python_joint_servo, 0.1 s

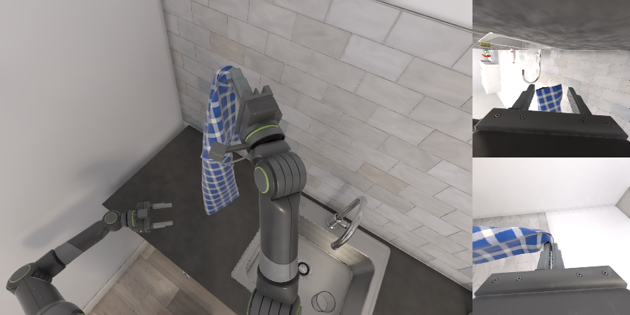R joints 119 2 36 52 -46 81, 643 179 968, 57 81 17, -10 -14 98, 4. L joints -11 62 106 145 -33 -87, 489 357 311, 71 -70 -9, 71 71 0, 66. Torso joints 760. Camera 313 -25 1267, 49 28 -83, 56 -83 6
right.servo_j([2.079, 0.027, 0.624, 0.912, -0.803, 1.421])
right.gripper.move(0.004)
left.servo_j([-0.189, 1.076, 1.858, 2.529, -0.578, -1.519])
left.gripper.move(0.066)
torso.move(0.760)

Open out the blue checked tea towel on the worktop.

right.servo_j([2.079, 0.027, 0.625, 0.911, -0.802, 1.423])
right.gripper.move(0.006)
